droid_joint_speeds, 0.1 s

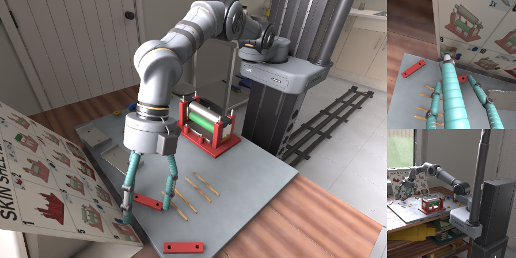R joints -6 -8 65 47 -5 53 -64, 811 198 51, 35 20 -91, 82 -54 20, 93. Torso joints 745. Base. Camera 914 474 467, -54 -60 -60, -76 65 3

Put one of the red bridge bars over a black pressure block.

[0.16, -0.18, -0.55, 0.47, 0.03, 0.22, -0.44, 0.37, 0.000, 0.000, 0.000, 0.00]
